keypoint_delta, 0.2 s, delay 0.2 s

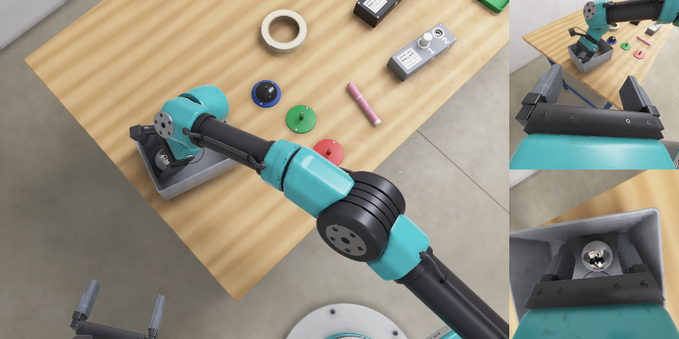R -223 944 298, -57 77 -29, -46 -1 89, 70. L -210 706 -5, 18 28 94, 97 12 -22, 94. Camera 977, -1 96 27, 100 2 0

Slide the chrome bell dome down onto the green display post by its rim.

R500509501499499500500499500 L500500500
